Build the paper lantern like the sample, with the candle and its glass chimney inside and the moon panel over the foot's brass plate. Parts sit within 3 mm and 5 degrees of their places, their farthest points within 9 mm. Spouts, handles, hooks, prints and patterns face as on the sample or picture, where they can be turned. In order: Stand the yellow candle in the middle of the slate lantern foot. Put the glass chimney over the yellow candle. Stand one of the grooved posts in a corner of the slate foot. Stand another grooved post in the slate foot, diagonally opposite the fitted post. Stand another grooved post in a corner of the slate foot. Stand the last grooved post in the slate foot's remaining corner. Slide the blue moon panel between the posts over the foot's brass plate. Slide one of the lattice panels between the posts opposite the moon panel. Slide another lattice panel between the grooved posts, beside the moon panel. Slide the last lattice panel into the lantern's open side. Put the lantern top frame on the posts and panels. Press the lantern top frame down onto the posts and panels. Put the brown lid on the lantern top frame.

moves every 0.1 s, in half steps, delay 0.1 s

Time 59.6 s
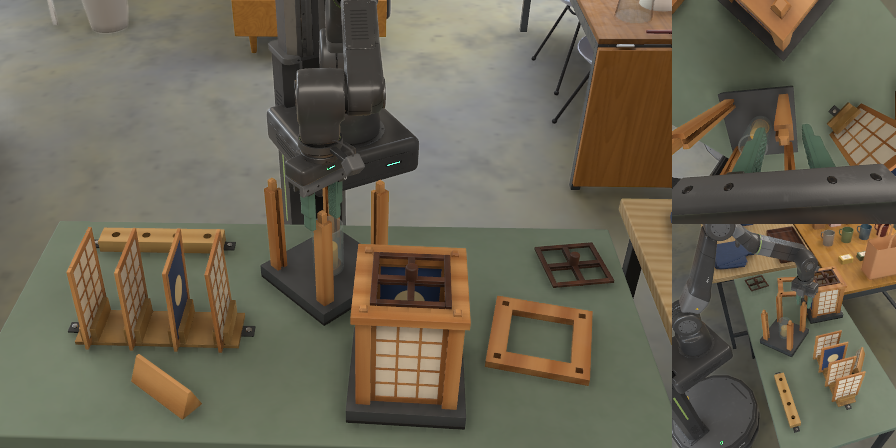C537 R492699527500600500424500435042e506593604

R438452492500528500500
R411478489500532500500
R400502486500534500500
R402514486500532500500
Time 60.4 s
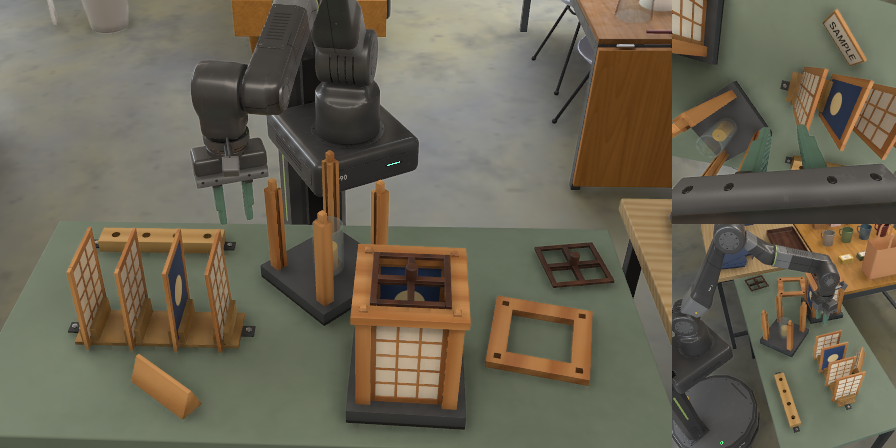C537 R455695520501600500403501476031e492597598

R407522488501532502500
R414522490500530500500
R432522492498524501500
R454518495498516501500
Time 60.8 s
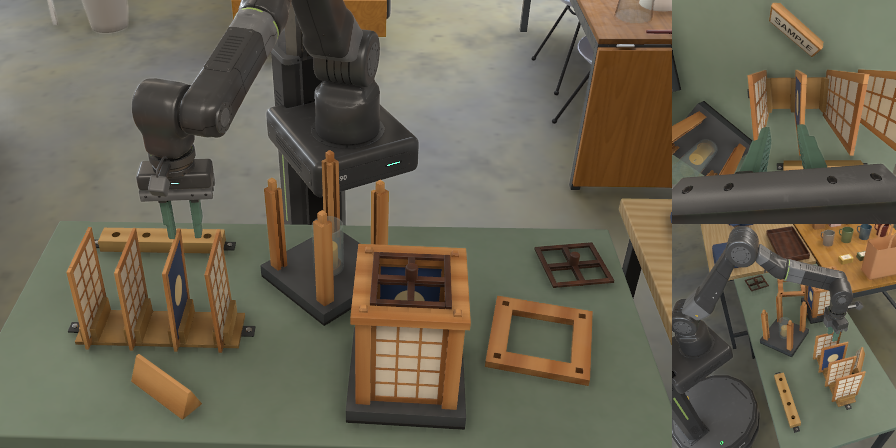C537 R435700517501600500400501500031e481605591

R477510500500508500500
hold
R501498502
R503498501499500503500
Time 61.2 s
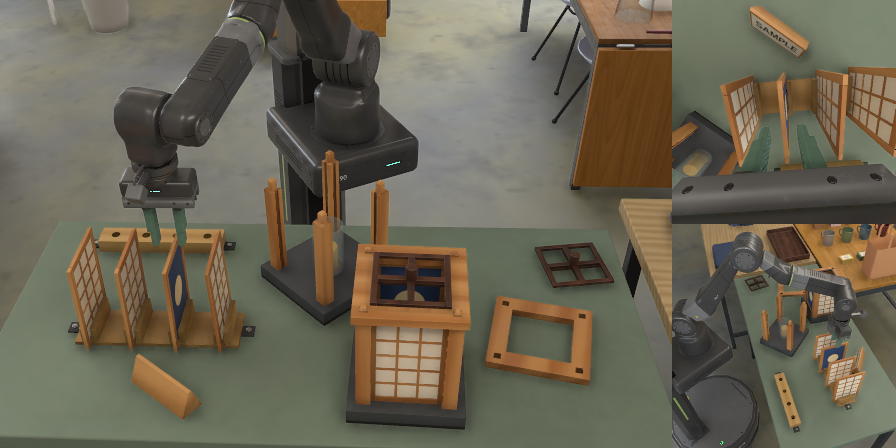C537 R430703516501600500400501505031e477608588

hold
R501498504500500500500
hold
R501498502
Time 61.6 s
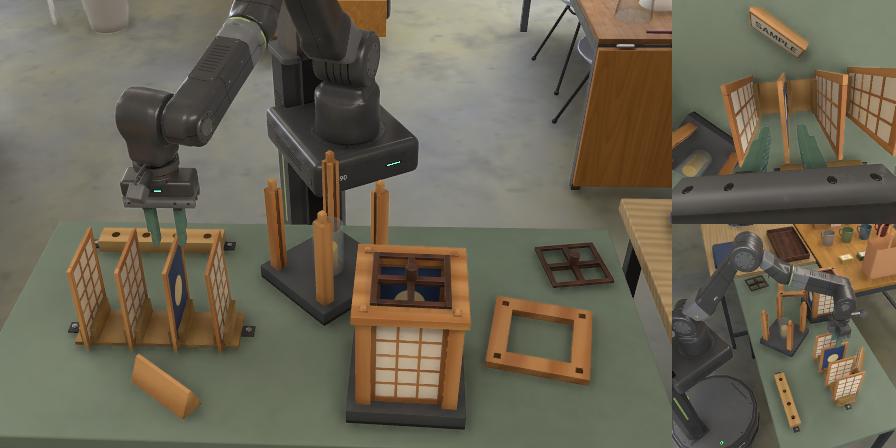C537 R430703516500600500400500505031e477608588

R503502501
R501522504
R499542504
R499550504
